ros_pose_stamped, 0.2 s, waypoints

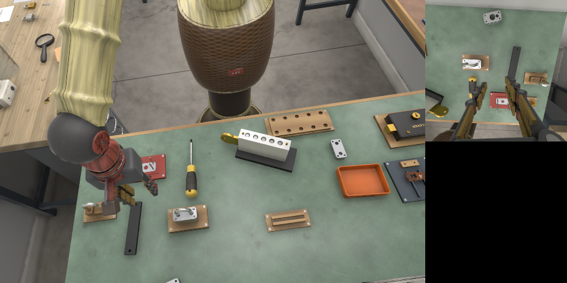R 672 -324 162, -1 0 -100, 6 -100 -1, 46. Base. Camera 902 -130 753, -50 0 -87, 15 98 -9
pose: {position: {x: 0.6724, y: -0.3243, z: 0.1624}, orientation: {x: -1.000, y: -0.030, z: 0.004, w: 0.002}}
gripper: {position: 0.0459}
base: {forward: 0.0000, left: 0.0000, turn_left: 0.000}

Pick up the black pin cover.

pose: {position: {x: 0.6892, y: -0.3602, z: 0.1507}, orientation: {x: -0.999, y: 0.046, z: 0.001, w: -0.001}}
base: {forward: -0.0001, left: 0.0001, turn_left: 0.000}
